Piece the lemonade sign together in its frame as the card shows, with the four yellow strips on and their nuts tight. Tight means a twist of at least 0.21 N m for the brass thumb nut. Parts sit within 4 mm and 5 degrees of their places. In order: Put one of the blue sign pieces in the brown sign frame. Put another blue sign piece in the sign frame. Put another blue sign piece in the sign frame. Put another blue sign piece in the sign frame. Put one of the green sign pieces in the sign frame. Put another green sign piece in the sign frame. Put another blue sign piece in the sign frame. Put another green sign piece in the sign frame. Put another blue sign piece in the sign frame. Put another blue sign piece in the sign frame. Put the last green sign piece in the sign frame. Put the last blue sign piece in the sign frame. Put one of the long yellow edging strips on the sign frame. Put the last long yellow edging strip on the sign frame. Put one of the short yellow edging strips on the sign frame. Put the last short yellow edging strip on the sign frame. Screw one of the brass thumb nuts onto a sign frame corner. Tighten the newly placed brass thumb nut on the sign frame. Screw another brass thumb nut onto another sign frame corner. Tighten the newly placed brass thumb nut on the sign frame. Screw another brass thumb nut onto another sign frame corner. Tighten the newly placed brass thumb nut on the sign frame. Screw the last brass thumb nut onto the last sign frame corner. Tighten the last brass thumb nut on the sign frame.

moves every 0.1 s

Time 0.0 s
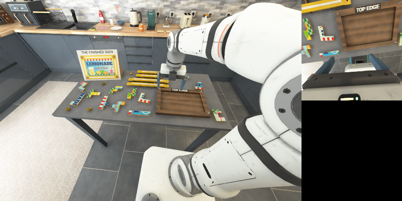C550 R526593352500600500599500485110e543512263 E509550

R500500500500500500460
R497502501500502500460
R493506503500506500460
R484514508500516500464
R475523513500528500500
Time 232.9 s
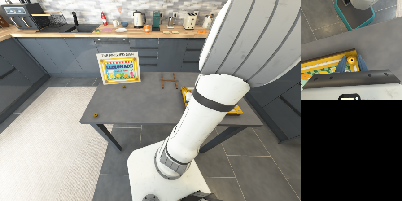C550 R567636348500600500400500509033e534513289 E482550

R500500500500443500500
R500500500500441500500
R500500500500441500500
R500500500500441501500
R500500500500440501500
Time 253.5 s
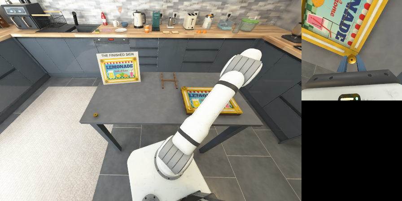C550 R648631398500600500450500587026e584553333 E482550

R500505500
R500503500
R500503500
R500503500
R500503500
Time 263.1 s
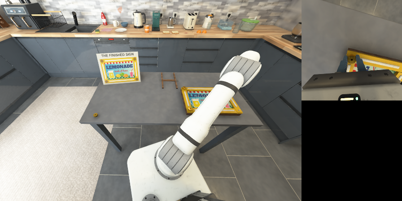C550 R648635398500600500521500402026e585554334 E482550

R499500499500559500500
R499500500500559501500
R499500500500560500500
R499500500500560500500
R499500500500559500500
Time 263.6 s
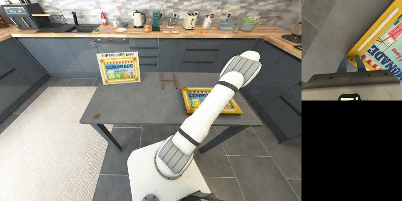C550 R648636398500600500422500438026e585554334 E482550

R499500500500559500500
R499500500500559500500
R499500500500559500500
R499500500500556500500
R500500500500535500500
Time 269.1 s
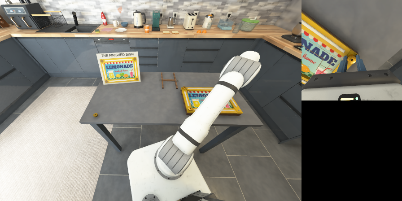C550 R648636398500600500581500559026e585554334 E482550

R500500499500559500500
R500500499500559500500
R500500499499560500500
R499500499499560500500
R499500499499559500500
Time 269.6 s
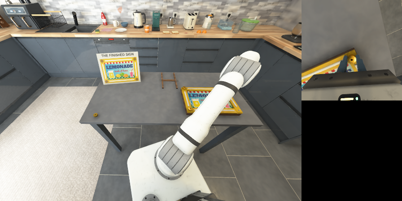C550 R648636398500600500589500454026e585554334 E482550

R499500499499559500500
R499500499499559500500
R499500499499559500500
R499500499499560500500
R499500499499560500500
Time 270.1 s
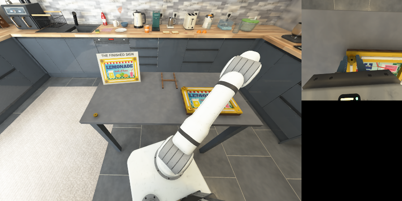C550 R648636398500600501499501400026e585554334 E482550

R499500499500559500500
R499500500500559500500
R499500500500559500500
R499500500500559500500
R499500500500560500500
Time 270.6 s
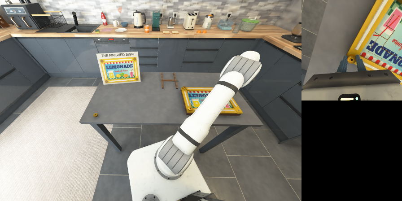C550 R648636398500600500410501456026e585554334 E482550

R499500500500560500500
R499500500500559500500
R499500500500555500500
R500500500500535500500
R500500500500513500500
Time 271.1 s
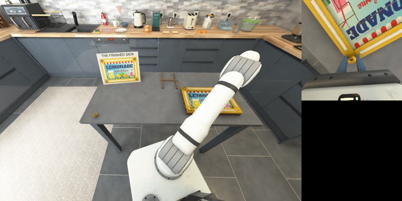C550 R648636398500600500411500546026e585554334 E482550

hold
hold
R500500500500500500515
R500500500500500500508
hold
hold
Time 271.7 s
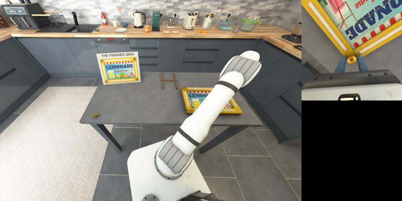C550 R648636398500600500413500550034e585554334 E482550

R500499500500496500500
R500499500500475500500
R500500500500453500500
R500500500500443501500
R500500500500441501500
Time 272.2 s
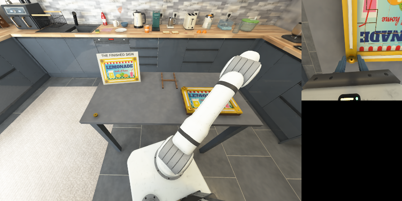C550 R648636398500600500401500484034e585554334 E482550

R500500500500441500500
R500500500500441500500
R500499500500440500500
R500500500500440500500
R500500500500441500500
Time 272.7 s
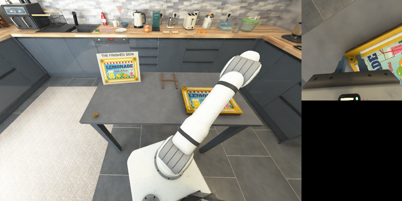C550 R648636398500600500460500408034e585554334 E482550

R499500500500441500500
R500500500500441501500
R500499499500441501500
R500500499500441500500
R500500500500440500500
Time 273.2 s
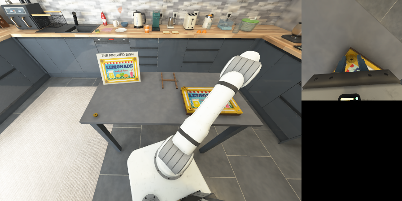C550 R648636398500600500564500423034e585554334 E482550

R500500500500440500500
R500500500500441500500
R500499500500441500500
R500500500500441500500
R500500500500441500500
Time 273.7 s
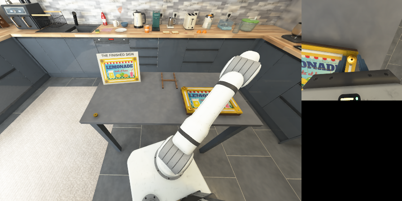C550 R648636398500600500597500523034e585554334 E482550

R500500500500440500500
R500499500500440500500
R500500500500441500500
R500500500500441500500
R500500500500441500500
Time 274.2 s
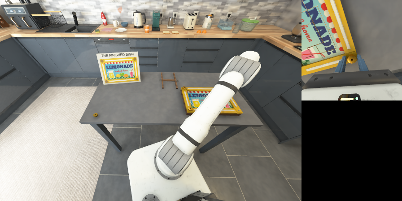C550 R648636398500600500512500599034e585554334 E482550

R500500500500441500500
R500500500500444500466
R500499500500465500500
R500500500500487501500
hold
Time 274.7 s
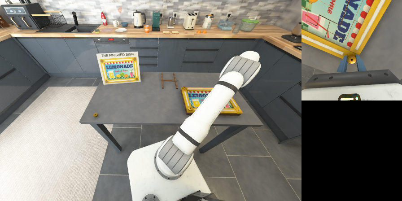C550 R648636398500600500449500586026e585554334 E482550

R500500500501504500500
R500500500501525500500
R500500500500547500500
R500500500500558500500
R500500500500560500500
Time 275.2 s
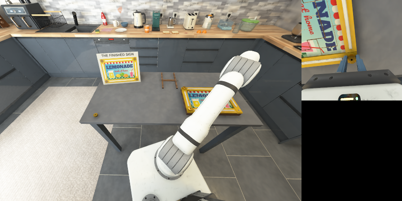C550 R648636398500600500516500599026e585554334 E482550

R500500499500559500500
R500500499500559500500
R500500499500559500500
R500500499500560500500
R500500499500560500500
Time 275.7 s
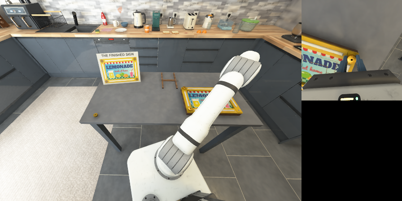C550 R648636398500600500596500529026e585554334 E482550

R500500499500559500500
R499500499499559500500
R499500499499559500500
R499500499500559500500
R499500499500560500500
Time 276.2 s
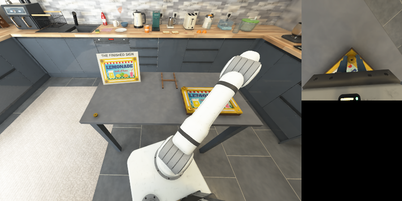C550 R648636398500600500569500428026e585554334 E482550

R499500499500560500500
R499499499500559500500
R499499499500559501500
R499499499500560501500
R499499500500560500500
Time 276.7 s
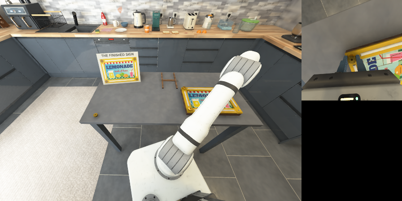C550 R648636398500600500466500406026e585554334 E482550

R499499500500559500500
R499499500500559500500
R499499500500559500500
R499499500500559500500
R499499500500560500500
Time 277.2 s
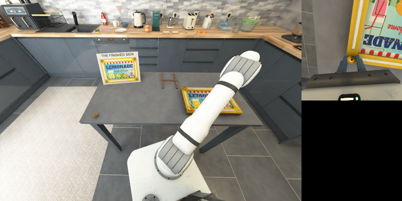C550 R648636398500600500401500488026e585554334 E482550

R499499500500560500500
R499499500500555500500
R500499500500535500500
hold
R500499500500502500500
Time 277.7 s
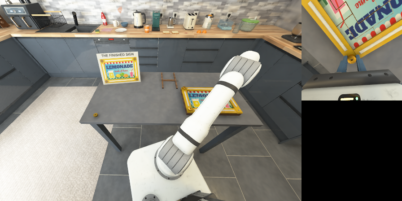C550 R648636398500600500413500550026e585554334 E482550

hold
R500499500500500500514
R500499500500500500508
hold
hold
R500500500500496500500
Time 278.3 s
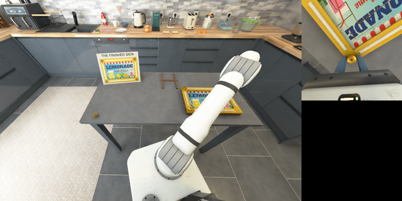C550 R648636398500600500413500550034e585554334 E482550

R500500500500478500500
R500500500500458500500
R500500500500448500500
R500500500500446500500
R499500499500446500500
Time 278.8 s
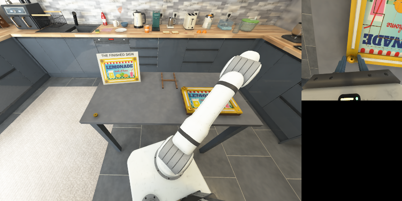C550 R648636398500600500404500470034e585554334 E482550

R499500499500446500500
R500500500500446500500
R501500500500446500500
R500500500500446500500
R500499500500447500500
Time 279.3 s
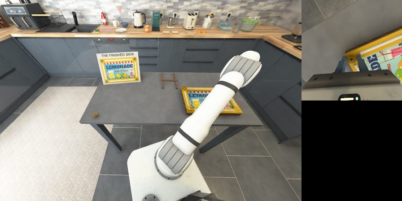C550 R648636398500600501474501403034e585554334 E482550

R500499500500447500500
R500500500500446500500
R500500500500446500500
R500500500499446500500
R500500500499446500500
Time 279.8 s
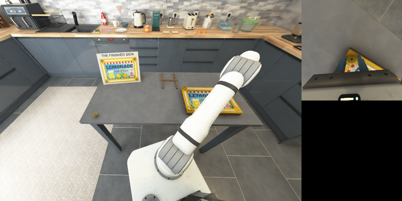C550 R648636398500600500568500426034e585554334 E482550

R500500500500450500466
R500500500500469500500
R500500499500489500500
hold
R500500500500504500500
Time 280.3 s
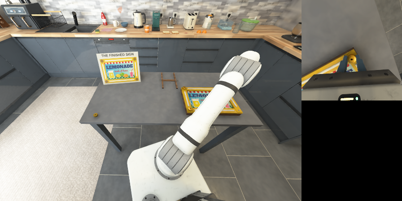C550 R648636398500600500590500457026e585554334 E482550

R500500500500522500500
R500500500500542500500
R500500500500552500500
R500500500500554500500
R500500500500554500500
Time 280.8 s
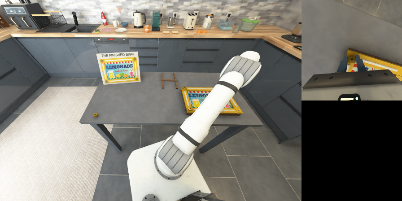C550 R648636398500600500529500404026e585554334 E482550

R500500500500554500500
R500500500500554500500
R500500500500554500500
R500500499500554500500
R500500499500554500500
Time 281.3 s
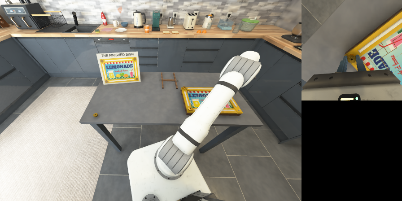C550 R648636398500600500435500424026e585554334 E482550

R500500499500554500500
R500500499500552500500
R500500499500542500500
R500500499500531500500
R499500499500525500500
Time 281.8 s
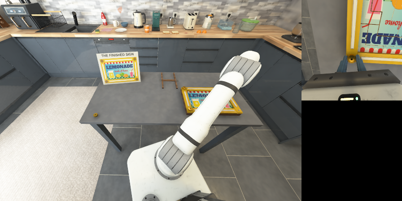C550 R648636398500600500400500490026e585554334 E482550

R499500499500524500500
R499500499500524500500
R499500499500523500500
R499500499500515500500
hold
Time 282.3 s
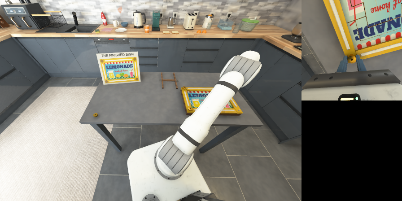C550 R648636398501600501403500523026e585554333 E482550

hold
R500500500500502501514
R500500500500502501508
R500500500500501500500
hold
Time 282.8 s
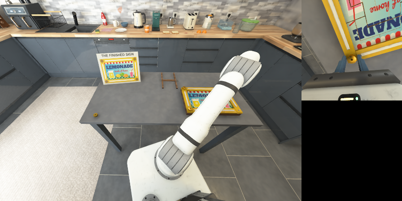C550 R648636398500600500403500524034e585554334 E482550

R499499500
hold
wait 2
R500493500
R499485500500500500509
R491482498500499500500
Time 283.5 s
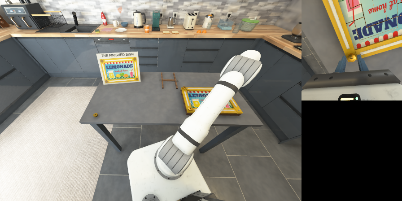C550 R648634398500600500403500525034e584553333 E482550

R480485495500496500500
R464491491500492500500
R451497488500489500500
R442499487499486500500
R438499486499484500500
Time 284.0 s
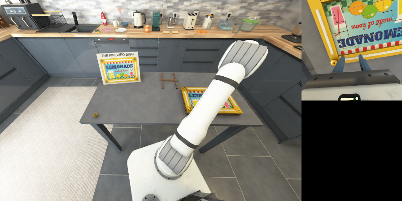C550 R627629393501600500400501509043e571537327 E482550

R437499486500483501500
R437499485500482501500
R437500485500480501500
R437500485500479501500
R437499485500479500500
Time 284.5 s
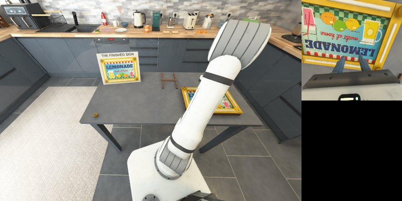C550 R596629386500600501403500477043e551524316 E482550

R438499486499479500500
R437500486499478501500
R437500486500477501500
R438499486500476501500
R438499486500476501500
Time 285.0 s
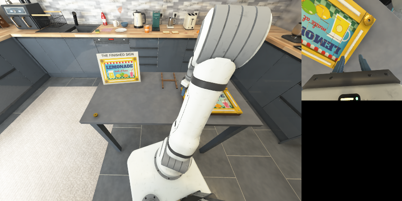C550 R559629377501600501423501436043e536516304 E482550

R438500486499476501500
R437499486499476501500
R437499487500476501500
R437500487500475501500
R437500487500475501500
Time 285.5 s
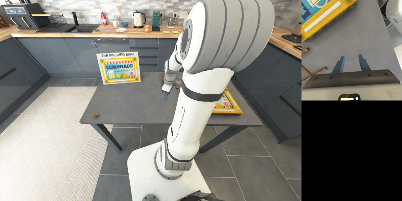C550 R526629369501600500459501409043e527514295 E482550

R437499487500476501500
R437499487500476501500
R437500486499476501500
R437500487499476501500
R436499487500476501500
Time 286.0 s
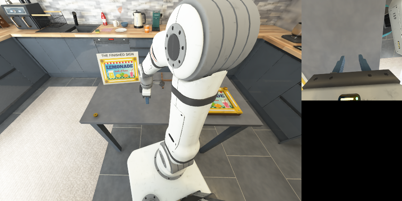C550 R492629361501600500503500400043e520514293 E482550

R436499487500477501500
R436500487499478501500
R436500488499478501500
R435500487500479501500
R435499486500480501500
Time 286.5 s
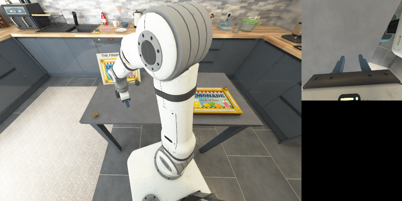C550 R458629353501600501543500410043e508516296 E482550

R436499487499481501500
R436500488499482501500
R435500487500483501500
R435500487500484501500
R438501487500485500500
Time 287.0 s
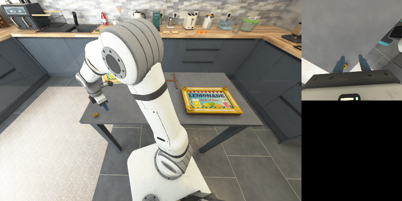C550 R424629345500600500570500429043e491522301 E482550

R449509490500489500500
R462517493500493501500
R479519496
R491517499499499501500
R498510500
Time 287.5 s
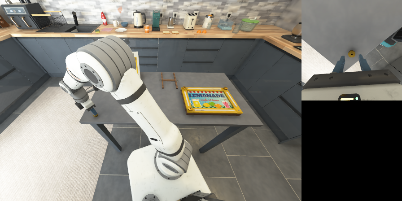C550 R408636341500600500578500438043e477529303 E482550

R499503501
hold
hold
R500504500
R501509499
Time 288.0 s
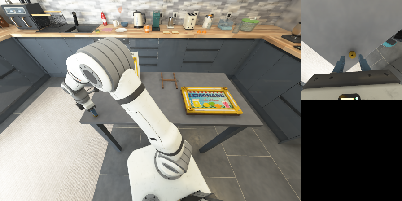C550 R407638341500600500578500438043e477530304 E482550

R501514499
R500516499
R500515500
R500510500
R500505500
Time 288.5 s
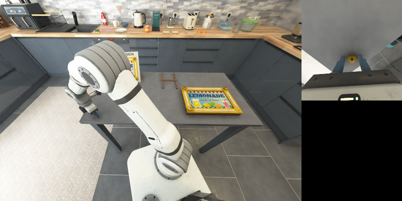C550 R407645341500600500578500438043e474532305 E482550

hold
hold
R501499500501500500460
R501499500500500500460
R500500500500500500460
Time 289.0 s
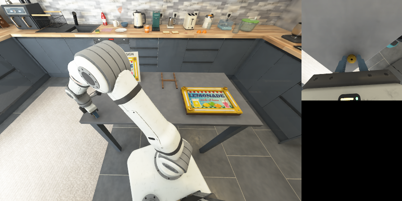C550 R408645341500600500578500438029e474532305 E482550

R500500500500500500466
R500500500
hold
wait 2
R500493500
R501483500
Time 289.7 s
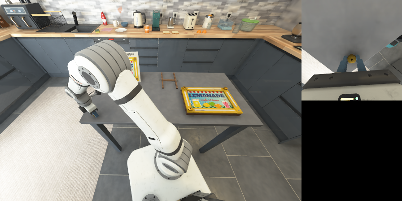C550 R408643341500600500578500438026e475532305 E482550

R505466500
R512454500500499500500
R528455500500496500500
R544464500500493500500
R556478501500489499500
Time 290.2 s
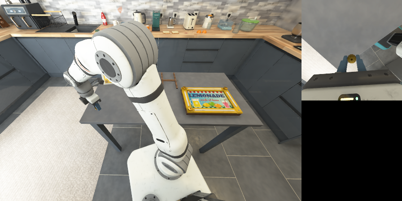C550 R419624341499600500582501442026e490522299 E482550

R563490501500486499500
R566498501500484499500
R567500501500482499500
R566500501500481499500
R566500501500480499500
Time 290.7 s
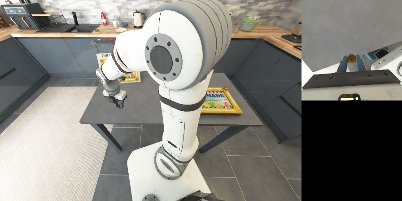C550 R457622342499600500596501473026e513514289 E482550

R567501500500479499500
R567501501500479499500
R566500501500478499500
R566500501500477499500
R566500501500477499500
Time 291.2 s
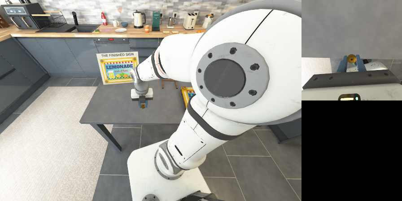C550 R493622343499600500599501514026e527512275 E482550

R567500501500476499500
R567500501500476498500
R567500501501476498500
R566501502500475499500
R566501502500475499500
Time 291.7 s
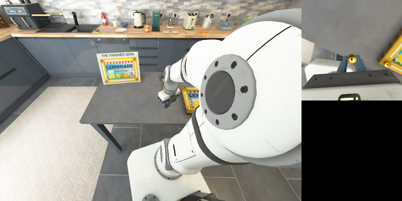C550 R528622344498600500583502555026e527513266 E482550

R567501502500475498500
R567500501500476498500
R567500501500476498500
R568500502500476499500
R568500502500476499500
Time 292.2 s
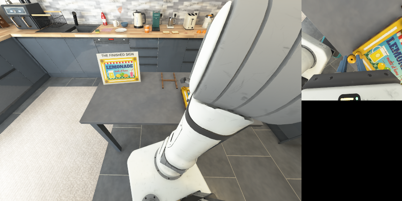C550 R564622344498600500551501586026e526512275 E482550

R568500502500476498500
R567500502500477498500
R567501502500478499500
R568501502500479499500
R568501501500480499500
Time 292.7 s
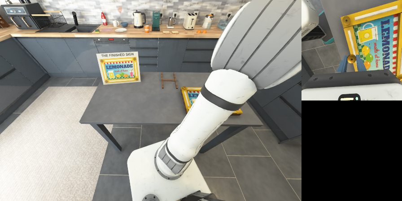C550 R596622345499600500516500599026e540514289 E482550

R568500501500481499500
R568501502500481499500
R568501502500482499500
R566501502500484499500
R559502501500487499500
